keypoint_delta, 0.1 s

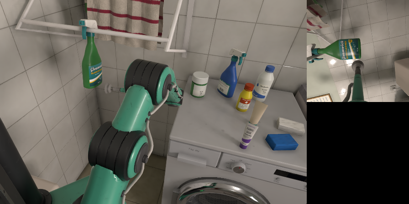R -170 435 692, -97 4 23, 0 99 -15, 40. Camera 1450, 2 58 81, 100 -4 0

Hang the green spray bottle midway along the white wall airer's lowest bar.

done
